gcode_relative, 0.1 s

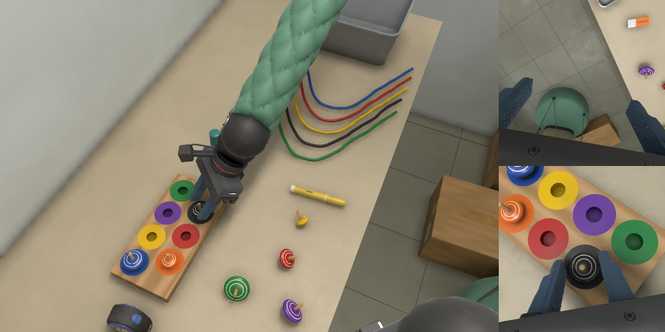R 854 -494 52, 50 0 -87, 0 -100 1, 41. L 780 -19 303, 0 0 -100, 0 -100 0, 110. Camera 941 -3 849, -22 -55 -81, -92 39 -1

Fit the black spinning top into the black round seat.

T1 G91 G1 X-0.4 Y-0.1 Z5.5
